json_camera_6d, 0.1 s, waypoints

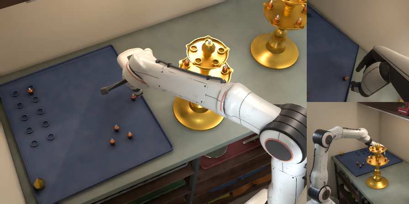R -60 -56 1377, 12 49 86, -32 -80 51, 22, tips 22 36 176, 21 97 178, 9 62 105, -14 57 94, -30 55 84. Base. Camera 1182, -1 -57 -82
{"arm": {"position": [-0.060, -0.056, 1.377], "rotation": [-0.939, 0.338, -0.062, -0.322, -0.801, 0.505], "gripper": 0.022, "thumb": [0.022, 0.036, 0.176], "index": [0.021, 0.097, 0.178], "middle": [0.009, 0.062, 0.105], "ring": [-0.014, 0.057, 0.094], "little": [-0.030, 0.055, 0.084]}, "base": [0.000, 0.000, 0.000]}

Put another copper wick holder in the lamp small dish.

{"arm": {"position": [-0.061, -0.052, 1.382], "rotation": [-0.939, 0.338, -0.066, -0.325, -0.805, 0.496], "gripper": 0.022, "thumb": [0.022, 0.036, 0.176], "index": [0.022, 0.097, 0.178], "middle": [0.009, 0.062, 0.105], "ring": [-0.014, 0.057, 0.093], "little": [-0.030, 0.056, 0.084]}, "base": [0.000, 0.000, 0.000]}
